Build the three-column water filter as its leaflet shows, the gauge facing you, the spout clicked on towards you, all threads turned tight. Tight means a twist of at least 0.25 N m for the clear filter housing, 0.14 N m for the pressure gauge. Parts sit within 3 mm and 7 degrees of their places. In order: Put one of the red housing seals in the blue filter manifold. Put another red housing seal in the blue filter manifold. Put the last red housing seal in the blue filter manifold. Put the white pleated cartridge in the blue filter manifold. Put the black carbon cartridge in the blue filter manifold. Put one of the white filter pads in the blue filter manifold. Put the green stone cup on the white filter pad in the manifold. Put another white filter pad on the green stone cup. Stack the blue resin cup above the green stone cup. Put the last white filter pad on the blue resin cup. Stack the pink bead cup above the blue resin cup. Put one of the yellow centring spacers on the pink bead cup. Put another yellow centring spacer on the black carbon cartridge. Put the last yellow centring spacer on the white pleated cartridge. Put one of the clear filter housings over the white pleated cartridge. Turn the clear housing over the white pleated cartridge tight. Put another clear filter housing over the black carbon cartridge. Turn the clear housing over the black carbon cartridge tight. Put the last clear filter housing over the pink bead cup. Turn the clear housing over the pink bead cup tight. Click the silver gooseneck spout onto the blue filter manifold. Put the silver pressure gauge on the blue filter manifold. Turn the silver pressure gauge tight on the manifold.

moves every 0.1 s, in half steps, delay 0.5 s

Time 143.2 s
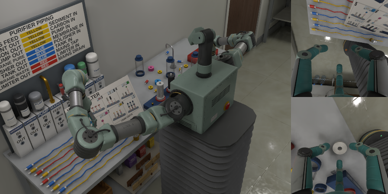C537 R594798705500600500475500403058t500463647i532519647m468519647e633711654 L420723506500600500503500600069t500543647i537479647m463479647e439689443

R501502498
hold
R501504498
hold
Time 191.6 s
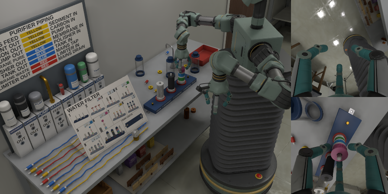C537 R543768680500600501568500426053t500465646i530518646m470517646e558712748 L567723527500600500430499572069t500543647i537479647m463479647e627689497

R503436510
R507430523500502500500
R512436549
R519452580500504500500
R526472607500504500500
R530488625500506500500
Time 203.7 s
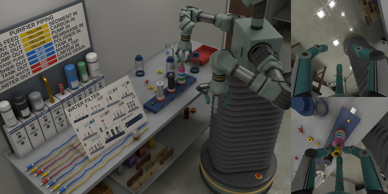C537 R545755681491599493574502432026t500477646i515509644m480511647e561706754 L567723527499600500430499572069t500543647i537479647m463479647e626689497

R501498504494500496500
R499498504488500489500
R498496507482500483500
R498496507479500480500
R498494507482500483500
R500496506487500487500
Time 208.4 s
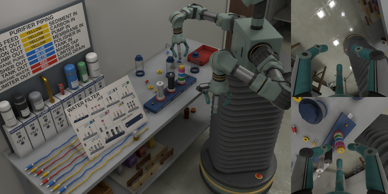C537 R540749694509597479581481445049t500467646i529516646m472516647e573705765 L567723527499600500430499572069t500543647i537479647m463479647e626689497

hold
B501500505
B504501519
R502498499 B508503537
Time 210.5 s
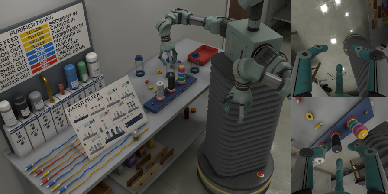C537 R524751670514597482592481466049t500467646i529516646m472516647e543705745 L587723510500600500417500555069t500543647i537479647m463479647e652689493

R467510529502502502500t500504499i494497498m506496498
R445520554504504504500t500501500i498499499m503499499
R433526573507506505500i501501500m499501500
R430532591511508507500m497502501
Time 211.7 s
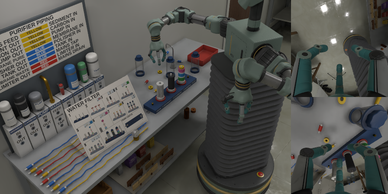C537 R505762698506599491590491457047t500469646i528516646m473516646e551706754 L588723510499600500417500555069t500543647i537479647m463479647e652689494

R520588556
R513572533502502502500
R508552515
R505526506
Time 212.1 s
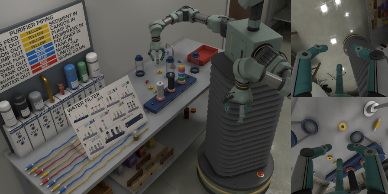C537 R505773718501600498588498452047t500469646i528516646m473516646e561709762 L588723510499600500417499555069t500543647i537479647m463479647e652689494

R502510502
R502500500
hold
hold
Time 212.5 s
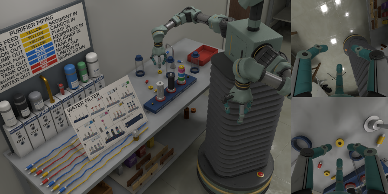C537 R508788726501600500587499451047t500469646i528516646m473516646e565712764 L588723510499600500417500555069t500543647i537479647m463479647e652689493

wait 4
R502496498
hold
hold
hold
R502514498
R502532498
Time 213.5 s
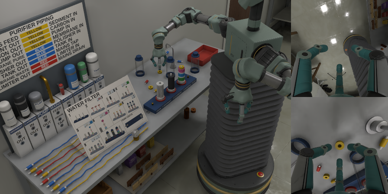C537 R508789726500600500587500451047t500469646i528516646m473516646e565712764 L588723510499600500417500555069t500543647i537479647m463479647e652689493

R502548498
R502550500
R502540500
R502524500500500502500
R502510500
hold
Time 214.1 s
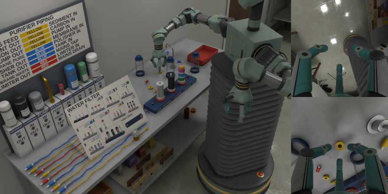C537 R508793726500600500587500451047t500469646i528516646m473516646e564714763 L588723510499600500417500555069t500543647i537479647m463479647e652689493

hold
hold
Rt500503500i497498500m503498500
Rt500511500i490494500m510494500
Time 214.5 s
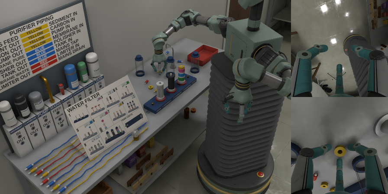C537 R508800726500600500587500451047t500469646i528516646m473516646e563716762 L587723510500600500417500555069t500543647i537479647m463479647e652689493

hold
Rt500511500i490494500m510494500
Rt500502500i497498499m503498499
Rt500505497i492496496m507496496
Rt500508495i487493493m513493493
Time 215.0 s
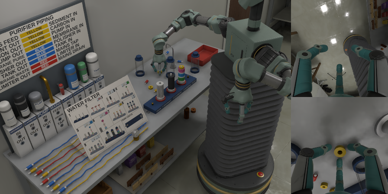C537 R508800726500600500587500451045t500470646i527515646m474515646e563716762 L588723510499600500417499555069t500543647i537479647m463479647e652689493

Rt500509495
R502494500
R502478500t500508497
R502454498
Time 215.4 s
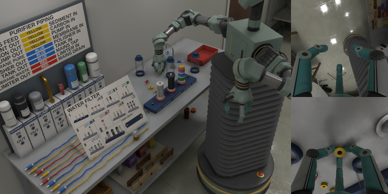C537 R508800726500600500587500451029t500479647i520511647m480511647e563716762 L588723510499600500417499555069t500543647i537479647m463479647e652689493

R499424492
R496402482
R491390467e485468493
R489390451e470466483
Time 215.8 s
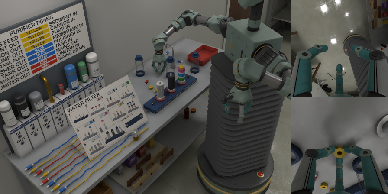C537 R508800726500600500587500451027t500479645i518511646m481510646e563716762 L588723510500600500417500555069t500543647i537479647m463479647e652689493

R485400431e457476470
R486414413e446480461
R490434396e434488446
R497450386
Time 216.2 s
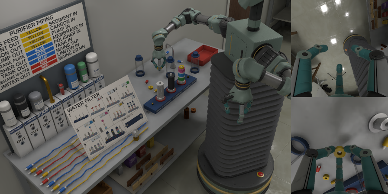C537 R507786724499600500587501451027t500479645i518511646m481510646e564711763 L588723510499600500417500555069t500543647i537479647m463479647e652689493

R508460381
R519464382i489492495
R531464384
R541466389
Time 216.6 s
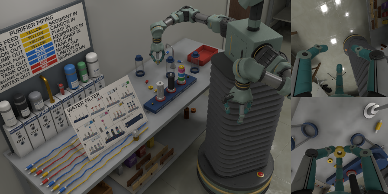C537 R504769711499600500587501451027t500479645i518511646m481510646e555707757 L588723510499600500417500555069t500543647i537479647m463479647e652690493

R554466392
R565468399
R570476411
R565484425
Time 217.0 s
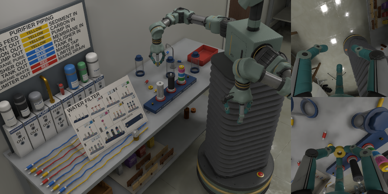C537 R505763692500600500587501451027t500479645i519511646m481510646e546706749 L587723510500600500417500555069t500543647i537479647m463479647e652689493

R551498445
R535506466
R519508486
hold
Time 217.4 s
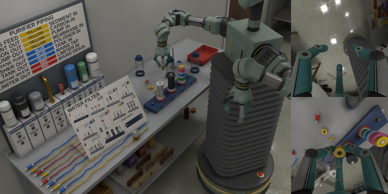C537 R515756669499600501587501451027t500479646i519510646m481510646e536705735 L588723510500600500417500555069t500543647i537479647m463479647e652689494

hold
R502498502
hold
hold
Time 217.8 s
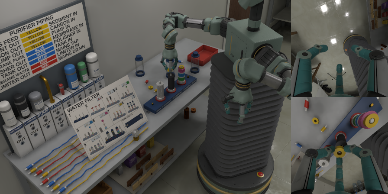C537 R524756660499600501587501451027t500479646i519510646m481510646e533706729 L588723510499600500417499555069t500543647i537479647m463479647e652689494

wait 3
R502498504
R503498506
hold
hold
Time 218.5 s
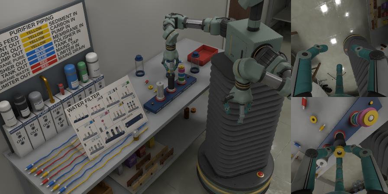C537 R524756659500600500587500451027t500479646i519510646m481510646e532706728 L588723510499600500417499555069t500543647i537479647m463479647e652689493

hold
R500510502
R502520502
R502526504
R502524504
R500520502
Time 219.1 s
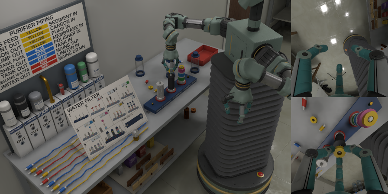C537 R524756660500600500587500451027t500479646i519510646m481510646e533706729 L588723510499600500417499555069t500543647i537479647m463479647e652689493

R502518502
R502512504
hold
hold
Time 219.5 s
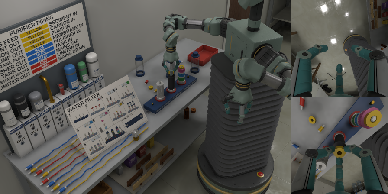C537 R524760660500600500587500451026t500479646i519510646m481510646e533709729 L588723510499600500417499555069t500543647i537479647m463479647e652689493

Rt500507497i492495496m509496496
Rt500502499i497498499m503499499
Rt500499500i501500500m499500500
Rt500498500i502501500m498501500
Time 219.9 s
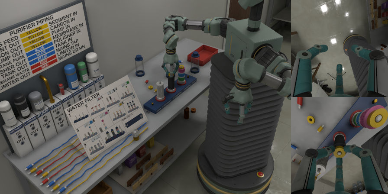C537 R524763660500600500587500451026t500479646i518510646m481510646e533710729 L588723510499600500417499555069t500543647i537479647m463479647e652689493

Rt500497500i503502500m498502500
R500498502t500496500i504502500m497502500
Rt500492500i508504500m493505500
Rm492506501
Rt500495501i505503501m494504501
Rm498502501
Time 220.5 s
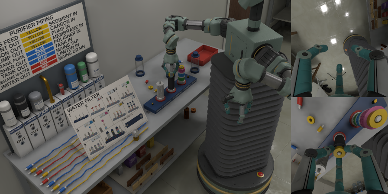C537 R524763660500600500587500451030t500477646i520511646m479511646e533710729 L588723510499600500417499555069t500543647i537479647m463479647e652689493

hold
Rm501500500
R502494504
R498480504
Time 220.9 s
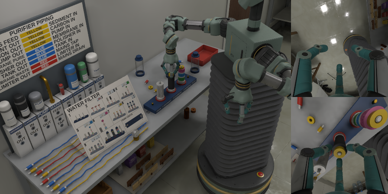C537 R524763660500600500587500451046t500469646i526515646m473516646e533710729 L588723510499600500417499555069t500543647i537479647m463479647e652689494

R491468509
R473468517
R456482526
R435506538
R420530548
R411552555
